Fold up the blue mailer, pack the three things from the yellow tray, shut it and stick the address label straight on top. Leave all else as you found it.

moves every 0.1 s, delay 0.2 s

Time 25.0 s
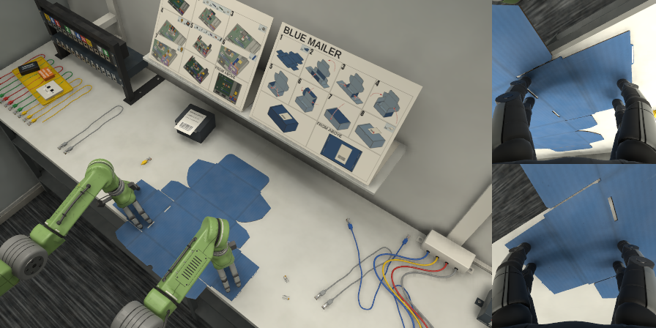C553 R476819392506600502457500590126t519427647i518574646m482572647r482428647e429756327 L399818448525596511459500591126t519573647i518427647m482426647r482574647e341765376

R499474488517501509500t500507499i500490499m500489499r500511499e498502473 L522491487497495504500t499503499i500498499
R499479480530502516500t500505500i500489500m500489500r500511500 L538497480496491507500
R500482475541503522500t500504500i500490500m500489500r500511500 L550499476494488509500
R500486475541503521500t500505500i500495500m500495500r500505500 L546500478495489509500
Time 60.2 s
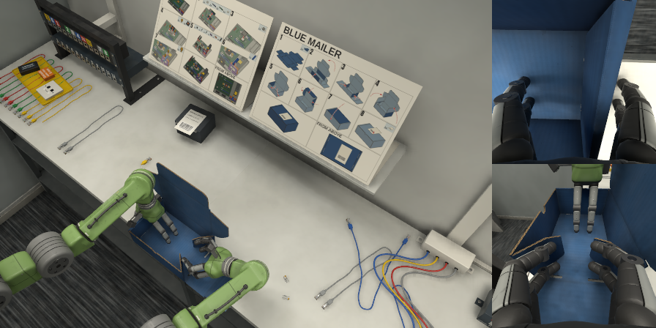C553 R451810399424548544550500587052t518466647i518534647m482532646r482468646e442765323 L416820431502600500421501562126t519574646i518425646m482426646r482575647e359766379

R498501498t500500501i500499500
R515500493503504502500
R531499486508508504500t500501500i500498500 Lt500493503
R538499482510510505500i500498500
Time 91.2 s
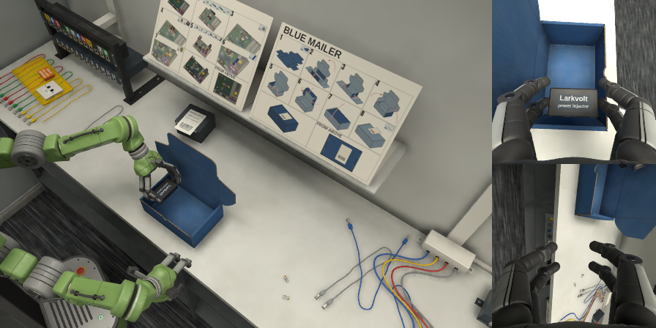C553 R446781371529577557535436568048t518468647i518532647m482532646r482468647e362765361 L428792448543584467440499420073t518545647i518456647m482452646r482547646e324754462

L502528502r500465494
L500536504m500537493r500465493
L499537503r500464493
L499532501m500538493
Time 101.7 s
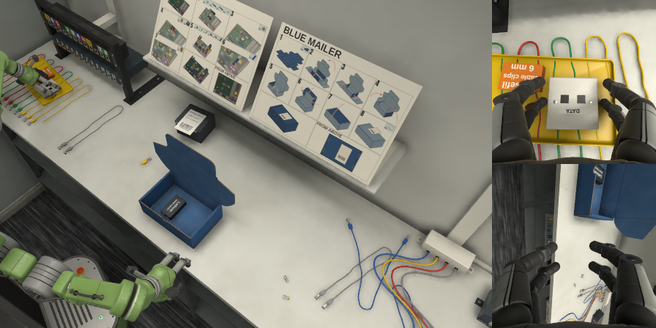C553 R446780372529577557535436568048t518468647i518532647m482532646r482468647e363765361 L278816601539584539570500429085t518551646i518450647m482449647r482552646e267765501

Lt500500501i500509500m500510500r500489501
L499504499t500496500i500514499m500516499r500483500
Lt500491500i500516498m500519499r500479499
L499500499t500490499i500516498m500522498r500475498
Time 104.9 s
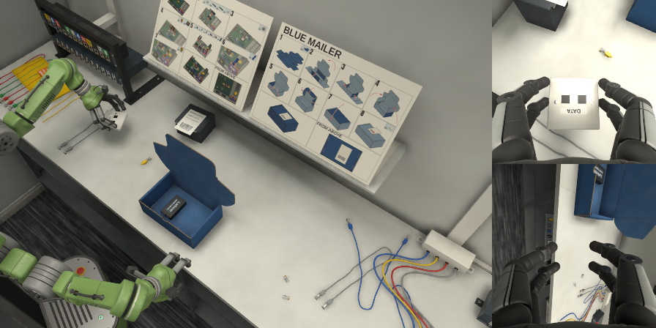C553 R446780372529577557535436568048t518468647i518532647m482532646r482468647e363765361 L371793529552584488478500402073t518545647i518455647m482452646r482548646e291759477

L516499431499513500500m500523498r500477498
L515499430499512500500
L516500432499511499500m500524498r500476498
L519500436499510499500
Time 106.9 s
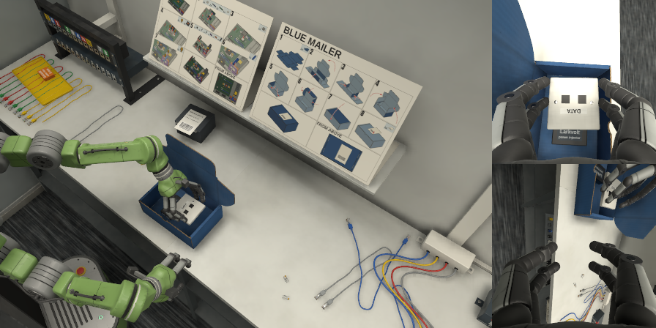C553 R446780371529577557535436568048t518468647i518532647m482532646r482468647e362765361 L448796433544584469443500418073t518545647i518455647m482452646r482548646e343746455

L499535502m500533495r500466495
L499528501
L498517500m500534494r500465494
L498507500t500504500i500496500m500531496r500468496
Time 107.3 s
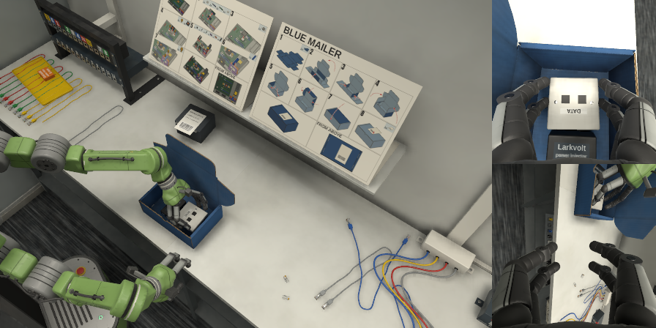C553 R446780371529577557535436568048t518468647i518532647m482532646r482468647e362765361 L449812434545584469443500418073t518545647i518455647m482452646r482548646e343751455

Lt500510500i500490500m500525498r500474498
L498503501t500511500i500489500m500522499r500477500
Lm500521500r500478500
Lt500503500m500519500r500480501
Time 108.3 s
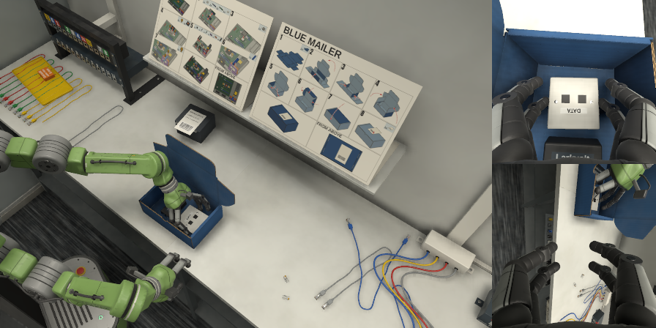C553 R446780371529577557535436568048t518468647i518532647m482532646r482468647e362765361 L449816434545584469443500418096t518556647i518444647m482452647r482549647e344752455

Lm500509501r500490501
Lm500508500r500491500
Lm500507500r500493500e501512499
L498504500m500506500r500494500
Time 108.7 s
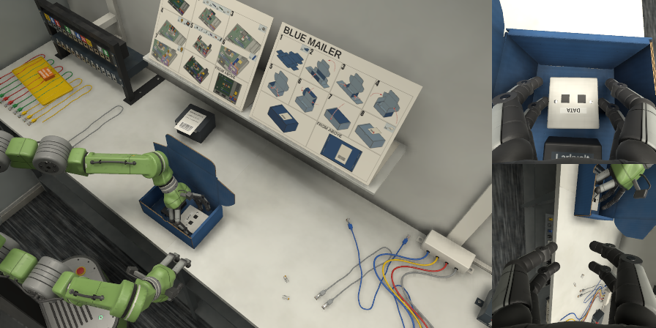C553 R446780371529577557535436568048t518468647i518532647m482532646r482468647e362765361 L449816434545584469443500418096t518556647i518444647m482451648r482548648e344754456

Lm500504500r500496500
Lm500503500r500497500
Lm500502500r500499500
Lm500501500r500500501
Lm500499500r500502500
Lr500503500
Lm500498500r500504500
Lm500497500r500505500
Lm500495500r500506500
Lm500495500r500506500
Lm500494500r500507500
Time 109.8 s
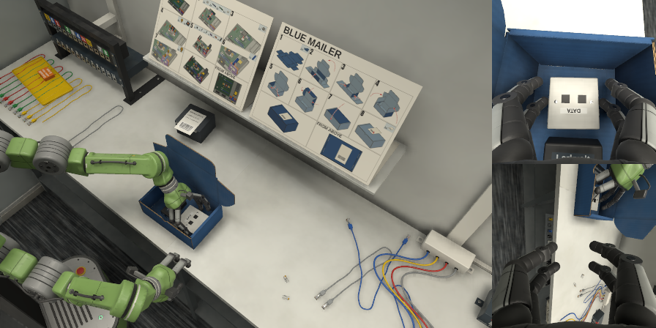C553 R446780371529577557535436568048t518468647i518532647m482532646r482468647e362765361 L449816434545584469443500418095t518556647i518444647m482449647r482550647e344753456

Lm500494499r500507499
Lr500508499
Lm500499499r500508499
L497503500
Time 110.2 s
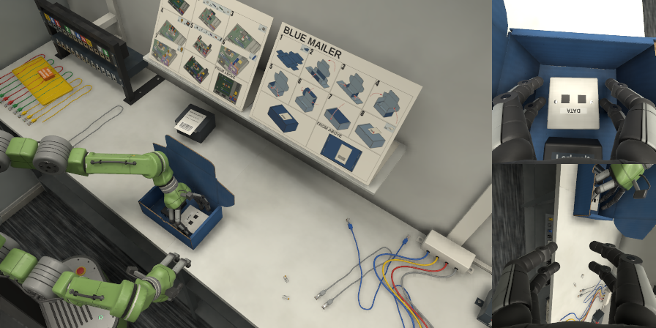C553 R446780371529577557535436568048t518468647i518532647m482532646r482468647e362765361 L449816434545584469443500418094t518556647i518445647m482444647r482553647e344754456

hold
Li500498499
hold
L497500500
L497486500
L498467500t500497500i500503500m500504501r500499500
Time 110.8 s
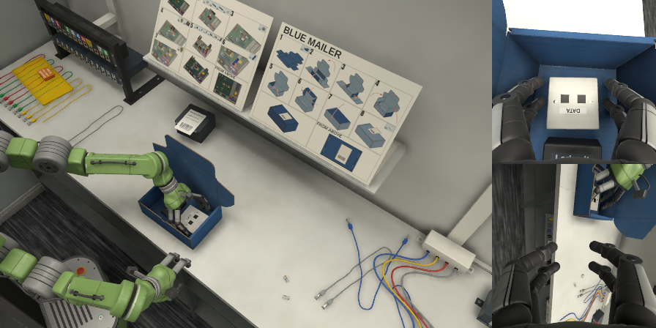C553 R446780371529577557535436568048t518468647i518532647m482532646r482468647e362765361 L449816434545584469443500418095t518556647i518445647m482444646r482557647e344754455

L498449499t500495500i500506500m500506500r500491500
L493443500r500489500
L475461510i500505500m500505500r500494500
L456486522m500504500r500496500
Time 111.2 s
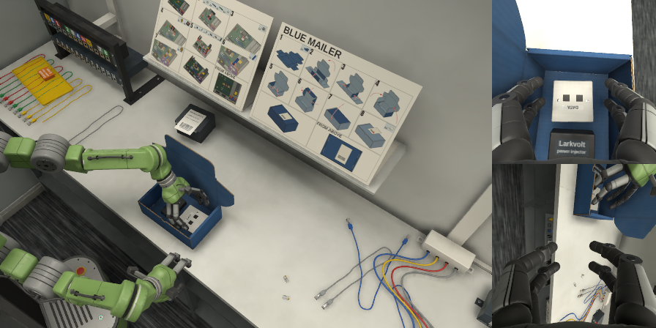C553 R446780371529577557535436568048t518468647i518532647m482532646r482468647e362765361 L449807434545584469443500418093t518554647i518445646m482445646r482559646e343750455

L446498529r500498500
L446498531t500498500
L447499531500500501500t500499500i500504500m500504500r500496500
L449500531t500495500i500510500m500510500r500490500
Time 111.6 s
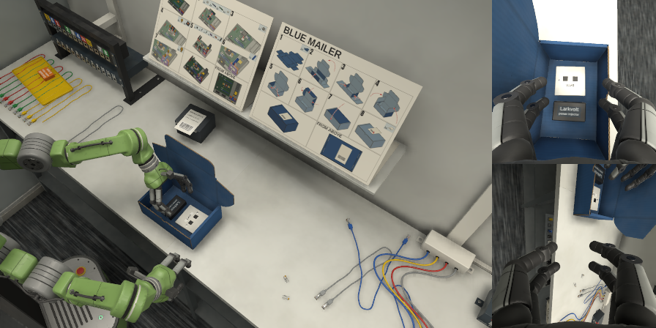C553 R446780371528577557535436568048t518468647i518532647m482532646r482468647e362765361 L433794442546584469443501418084t518551647i518451646m482451646r482550646e328754459

L450500531500499501500t500499500i500502500m500501500r500498500
L451500531i500497500m500497500r500502500
L451500532
L452500533500499501500
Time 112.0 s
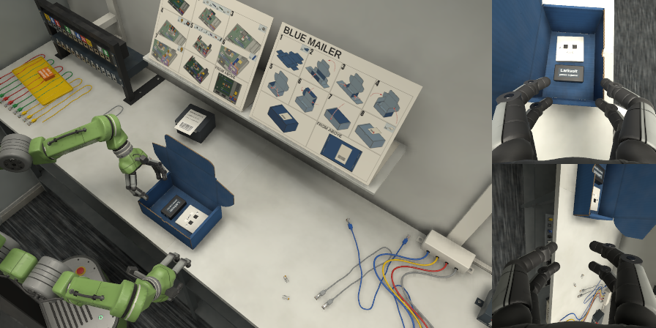C553 R446780371528577557535436568048t518468647i518532647m482532646r482468647e363765361 L412793455546583470444501417074t518547647i518457646m482457646r482543646e309760462

L456501537500498501500
L461501541500497501500
L467501549500496501500
L473501556500495501500
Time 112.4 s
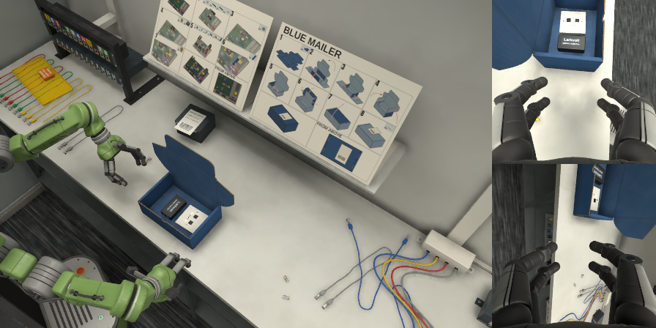C553 R446780371529577557535436568048t518468647i518532647m482532646r482468647e363765361 L394793467547583471446501416081t518549647i518452646m482452646r482548646e293762463

L479501562500493501500
L482501567500492501500
L483500569500491501500
L483500570500490500500
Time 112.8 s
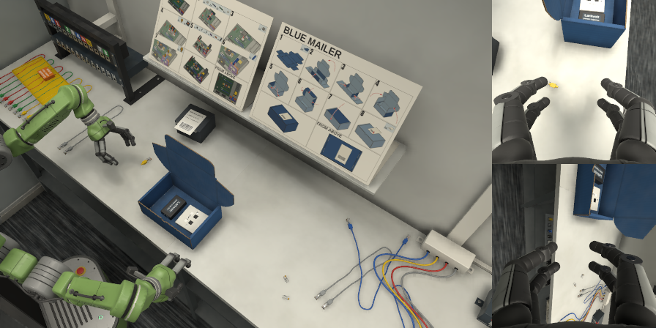C553 R446780371529577557535436568048t518468647i518532647m482532646r482468647e363765361 L381793493548584474453500412081t518549647i518451646m482452646r482548646e290763467

L481500569501489500500
L478499566501488500500
L473499561501488500500
L467500557501488500500
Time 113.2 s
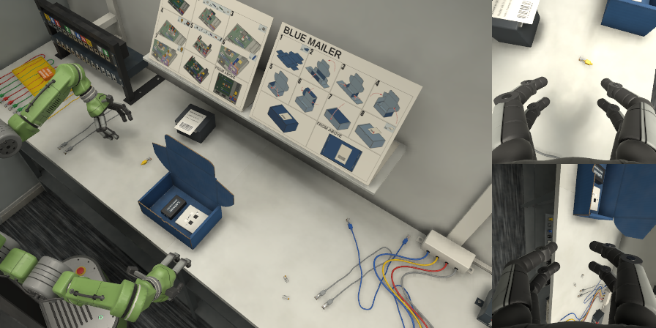C553 R446780372529577557535436568048t518468647i518532647m482532646r482468647e363765361 L374793523551584480465499406081t518549647i518451646m482452646r482548646e293760478

L460502552501487501500
L455504549501486501500
L451506548501484500500
L449508548501482500500
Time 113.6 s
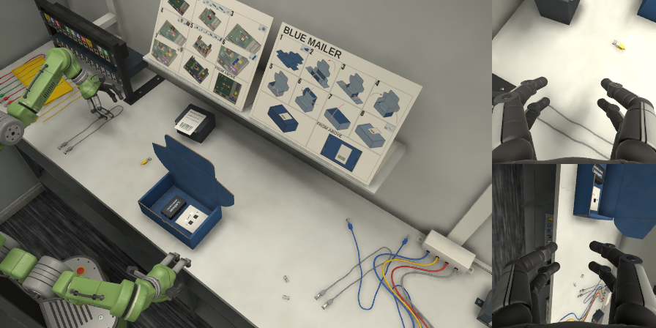C553 R446780372529577557535436568048t518468647i518532647m482532646r482468647e363765361 L364793545554584488480499402081t518549647i518451646m482452646r482548646e292758488

L447511547501482500500
L447511547501482500500
L447511545500482501500
L447511542500483501500
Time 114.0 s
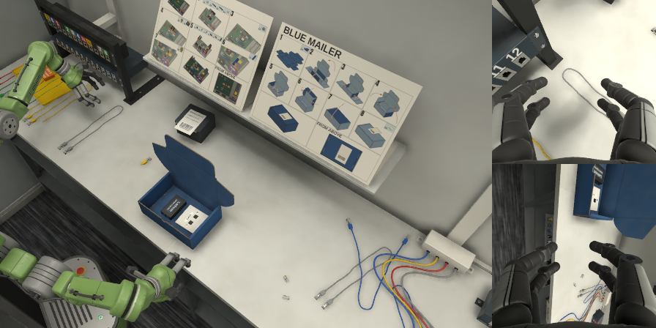C553 R446780372529577557535436568048t518468647i518532647m482532646r482468647e363765361 L340797569555584503507500400081t518549647i518451646m482452646r482548646e285759494

L448509539501485500500
L449509538501486500500
L450509537501486501500
L450508536501486501500
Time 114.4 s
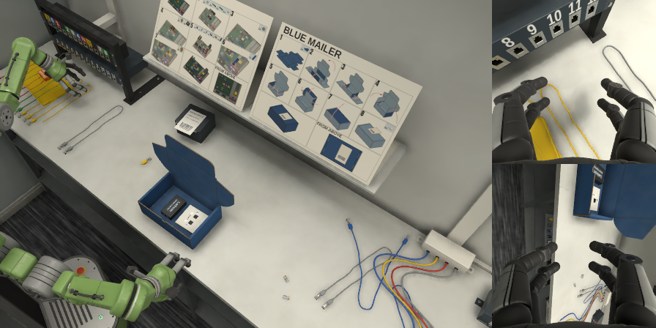C553 R446780372529577557535436568048t518468647i518532647m482532646r482468647e363765361 L320801586552584514528499404081t518549647i518451646m482452646r482548646e278759502

L451508535501487501500
L452508535501488501500
L452508534501488501500
L453508533501488500500
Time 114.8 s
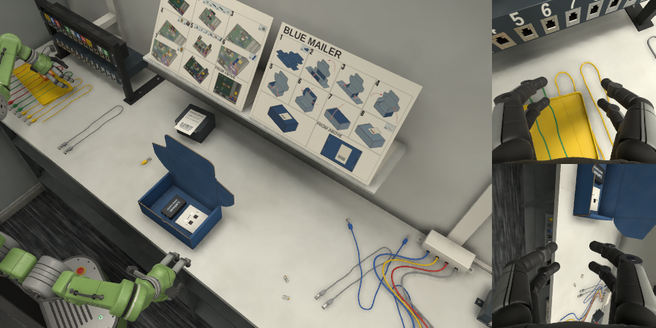C553 R446780372529577557535436568048t518468647i518532647m482532646r482468647e363765361 L297805604548584526548499412081t518549647i518451646m482452646r482548646e271756511

L454508532501488500500
L457507529501490501500
L473504517501494501500
L490500505
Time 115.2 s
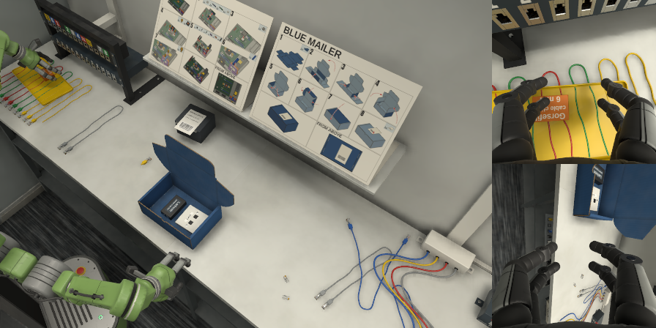C553 R446780372529577557535436568048t518468647i518532647m482532646r482468647e363765361 L276809619543584533562499422081t518549647i518451646m482452646r482548646e263751523

hold
L501498499
L500499499
L499501500
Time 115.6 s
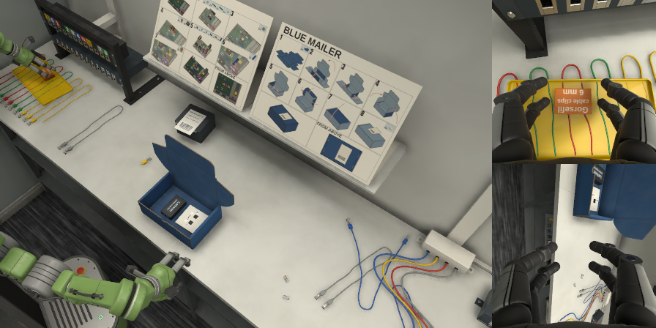C553 R445780372529577557535436569048t518468647i518532647m482532646r482468647e363765361 L270810624541584536566500425081t518549647i518451646m482452646r482548646e260748526

L499507500
L500514501t500497500i500503500m500503500r500497500
L500514500t500491500i500509500m500509500r500491500
L500509499t500498500i500503500m500503500r500497500
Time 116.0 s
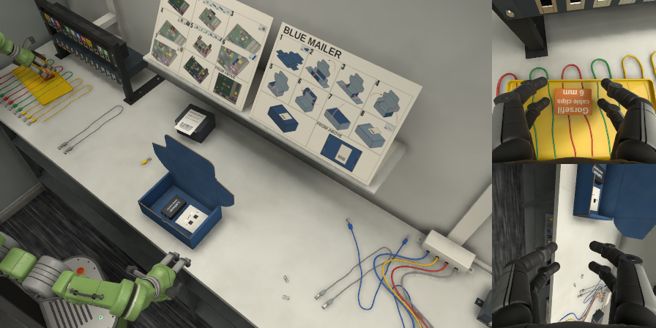C553 R446780372529577557535436568048t518468647i518532647m482532646r482468647e363765361 L270812624541584536566500425081t518549647i518451646m482452646r482548646e260749527

L500503499t500495500i500508500m500508500r500492500
L500502498t500499499i500503500m500504500r500496500
Lt500496499i500505500m500505500r500495500
Lt500495500i500504500m500500501r500499500
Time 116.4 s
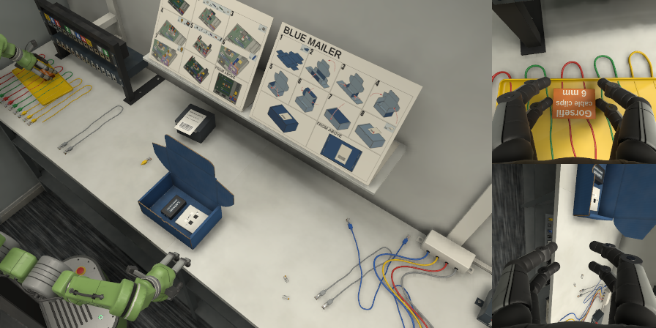C553 R446780372529577557535436568048t518468647i518532647m482532646r482468647e363765361 L270816625541584536566500425071t518544647i518457646m482457646r482544646e260749528

Lt500498500m500504500r500496500
Lt500495500i500509499m500510499r500489499
L500498499t500491499i500515498m500517498r500482498
L500494499t500490499i500515498m500519498r500481498
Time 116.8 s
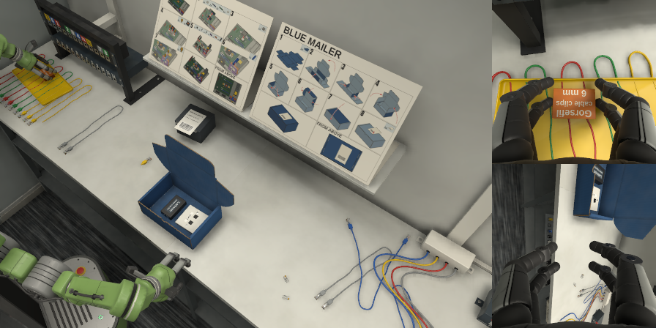C553 R446780372529577557535436568048t518468647i518532647m482532646r482468647e363765361 L270816625541584536566500425060t518539646i518462646m482459647r482543646e260749528

L500489499t500493499m500517498
L499487498t500505501i500490502m500503500r500496501
L499491498m500504500r500495500
Lt500507501i500487502r500494500
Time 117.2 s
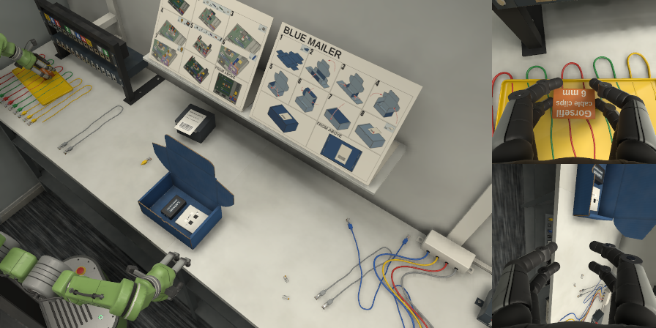C553 R446780372529577557535436569048t518468647i518532647m482532646r482468647e363765361 L270814625541584536566500425039t518530645i518475645m482460646r482541646e260749527

Lm500506500r500492500
L500499499r500492500
L503498497m500508500r500491500
L519495486500504500500r500490499
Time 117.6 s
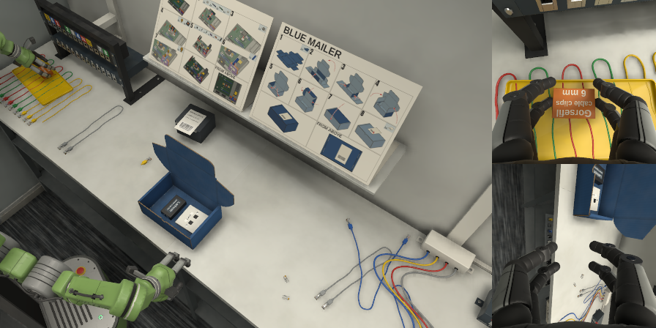C553 R446780372529577557535436568048t518468647i518532647m482532646r482468647e363765361 L270812625541584536566500425056t518536646i518464647m482459647r482541647e260748527

L536491473500508500500m500510499
L545489467500510500500r500490499
L546489465500511500500m500511499r500489499
L546489464500512499500m500512498
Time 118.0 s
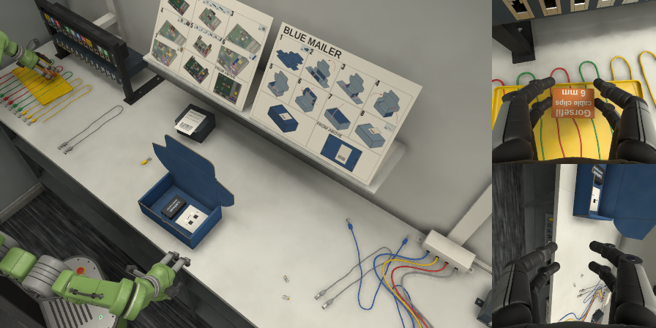C553 R445780372529577557535436569048t518468647i518532647m482532646r482468647e363765361 L275811621542584534563500422057t518537646i518463647m482459647r482540647e264752522

L547490464500512499500m500513498r500488499
L547490464499513499500r500487498
L547490463499513499500m500514498
L548489462499514500500r500486498
